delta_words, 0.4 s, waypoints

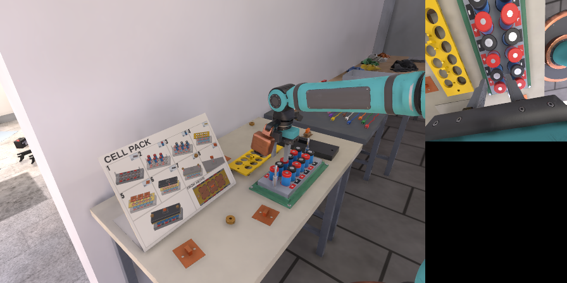R 226 488 795, 1 100 1, 73 0 -68, 40. Base. Camera 605, -2 46 89, 100 5 0

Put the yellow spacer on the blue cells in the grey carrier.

R left 31 up 32 away 81 tipaway 0 open 41 B500500500
